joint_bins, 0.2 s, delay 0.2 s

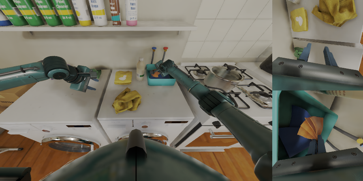R joints 63 17 -54 52 28 -48 -89, 761 -185 945, 77 2 -63, 52 56 65, 4. L joints 94 66 -96 122 66 -61 -44, 493 231 1024, 54 -17 -82, -79 24 -57, 40. Torso joints 428. Base. Head 0 45. Camera 111 0 1358, 71 0 -71, 0 -100 0

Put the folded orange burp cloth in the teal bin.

127 127 128 127 127 127 130 0 128 128 128 128 128 128 128 93 128 128 128 128 128 128
